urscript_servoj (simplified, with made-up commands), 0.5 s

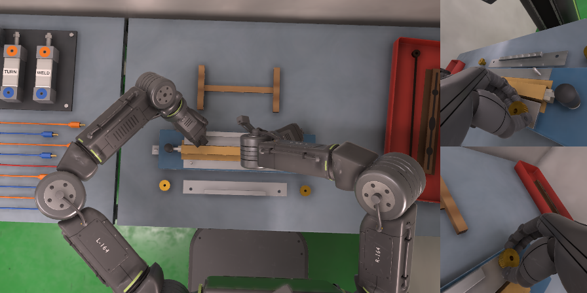R joints 127 -1 -131 105 103 -79 152, 457 -41 68, 0 1 -100, 44 -90 0, 20, tips 7 22 104, 21 54 105, 5 57 105, -8 36 47, -18 35 42. L joints 104 49 -112 92 137 -79 -96, 455 189 66, -1 -1 -100, 63 78 -1, 19, tips 20 -25 103, 19 -56 105, 5 -56 104, -8 -36 47, -18 -35 43. Torso joints 600. Base. Camera 301 108 1240, 11 1 -99, 3 -100 0
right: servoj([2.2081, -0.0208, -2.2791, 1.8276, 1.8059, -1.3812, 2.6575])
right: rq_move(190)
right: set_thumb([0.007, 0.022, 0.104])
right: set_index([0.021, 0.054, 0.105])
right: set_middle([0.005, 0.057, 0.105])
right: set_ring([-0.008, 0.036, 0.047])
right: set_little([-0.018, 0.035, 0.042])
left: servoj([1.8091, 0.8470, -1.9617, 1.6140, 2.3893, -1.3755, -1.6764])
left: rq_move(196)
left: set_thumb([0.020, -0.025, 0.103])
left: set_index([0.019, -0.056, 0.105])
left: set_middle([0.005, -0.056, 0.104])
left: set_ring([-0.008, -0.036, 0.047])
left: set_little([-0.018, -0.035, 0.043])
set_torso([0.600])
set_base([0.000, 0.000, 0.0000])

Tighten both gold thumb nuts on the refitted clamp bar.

right: servoj([2.2031, -0.0484, -2.2864, 1.7735, 1.8879, -1.4175, 2.6970])
right: rq_move(161)
right: set_thumb([0.011, 0.017, 0.104])
right: set_index([0.020, 0.061, 0.105])
right: set_middle([0.005, 0.062, 0.105])
right: set_ring([-0.008, 0.035, 0.048])
right: set_little([-0.018, 0.035, 0.043])
left: servoj([1.8615, 0.7958, -2.0389, 1.5839, 2.4306, -1.4112, -1.7891])
left: rq_move(163)
left: set_thumb([0.016, -0.019, 0.104])
left: set_index([0.019, -0.062, 0.105])
left: set_middle([0.005, -0.062, 0.104])
left: set_ring([-0.008, -0.035, 0.048])
left: set_little([-0.018, -0.034, 0.043])
set_base([0.000, 0.000, -0.0006])
